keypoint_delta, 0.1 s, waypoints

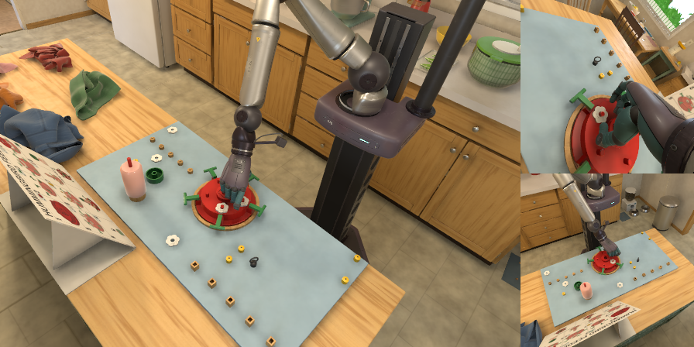R 11 777 665, 1 100 -1, -20 0 -98, 28, tips 16 17 107, 16 77 107, 6 43 74, -10 41 64, -21 39 58. Base. Camera 843, 6 71 71, 100 -9 0

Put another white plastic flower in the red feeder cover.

R432497455501500504499500495t500499500i500501500m500500501r500500501l501500501 B500500500
